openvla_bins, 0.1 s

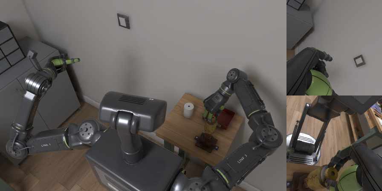R 323 104 1117, 5 66 75, -86 41 -30, 22, tips 15 27 124, 24 63 126, 6 64 125, -10 43 56, -22 42 51. L -315 -165 1040, 74 -40 53, 66 30 -69, 72, tips 15 12 123, 15 -105 124, 6 -43 74, -10 -40 66, -21 -39 60. Base. Camera 1146, -7 -67 -74

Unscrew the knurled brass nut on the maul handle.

128 128 128 125 105 103 18 128 125 129 128 129 128 128 129 128 128 128 128 128 128 128 128 128 128 128 128 128 191 128 128 128 128 128 128 128 128 128 128 128 128 128 128 128 128 128 128
